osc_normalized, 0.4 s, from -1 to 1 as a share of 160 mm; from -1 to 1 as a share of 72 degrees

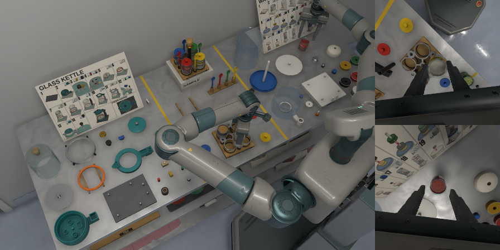R 605 -709 882, 0 1 -100, -86 -52 0, 66. L 416 32 932, 0 1 -100, -60 80 1, 49. Base. Camera 12 711 2291, 38 -35 -86, -68 -73 0

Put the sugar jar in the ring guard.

[0.001, -0.002, -0.002, 0.000, 0.000, 0.000, -0.03, 0.079, -0.257, -0.157, -0.002, 0.002, 0.010, 0.38, 0.000, 0.000, 0.000]
